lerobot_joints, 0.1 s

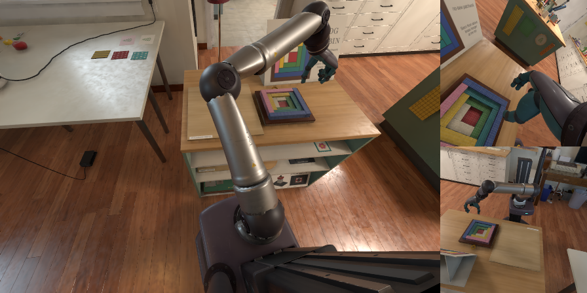R joints -9 50 -88 72 30 70 36, 461 -386 181, 0 0 -100, -18 -98 0, 60, tips 15 9 124, 23 84 126, 6 84 125, -10 41 65, -22 39 59. Torso joints 406. Base. Camera 10 133 559, 53 -15 -83, -28 -96 0
{"j1.pos": -9.1, "j2.pos": 49.7, "j3.pos": -88.2, "j4.pos": 72.1, "j5.pos": 29.7, "j6.pos": 69.8, "j7.pos": 36.5, "grip.pos": 62, "thumb_x.pos": 14.5, "thumb_y.pos": 9.4, "thumb_z.pos": 124.2, "index_x.pos": 23.5, "index_y.pos": 84.2, "index_z.pos": 125.6, "middle_x.pos": 6.0, "middle_y.pos": 84.5, "middle_z.pos": 125.3, "ring_x.pos": -10.0, "ring_y.pos": 40.7, "ring_z.pos": 65.4, "little_x.pos": -21.5, "little_y.pos": 39.4, "little_z.pos": 59.5, "t1.pos": 406.0, "forward.pos": 0.0, "left.pos": 0.0, "turn_left.pos": 0.0}

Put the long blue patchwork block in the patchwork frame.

{"done": true}
